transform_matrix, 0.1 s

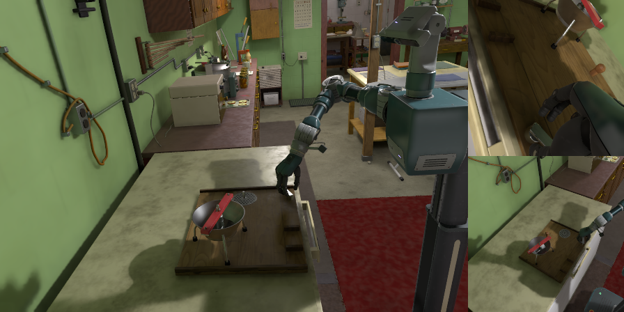R 426 -141 53, 0 0 -100, 77 64 0, 39, tips 15 20 125, 24 73 126, 6 74 126, -10 40 66, -22 39 59. Base. Camera 506 1035 739, 10 -91 -41, -99 -6 -10
matrix: -0.637 0.771 -0.002 0.426 0.771 0.637 0.001 -0.141 0.002 -0.001 -1.000 0.053; gripper: 0.039; thumb: 0.015 0.020 0.125; index: 0.024 0.073 0.126; middle: 0.006 0.074 0.126; ring: -0.010 0.040 0.066; little: -0.022 0.039 0.059
base: 0.000 0.000 0.000

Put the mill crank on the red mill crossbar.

matrix: -0.637 0.771 -0.002 0.427 0.771 0.637 0.001 -0.143 0.003 -0.001 -1.000 0.037; gripper: 0.026; thumb: 0.015 0.029 0.125; index: 0.024 0.065 0.126; middle: 0.006 0.065 0.126; ring: -0.010 0.041 0.065; little: -0.021 0.039 0.059
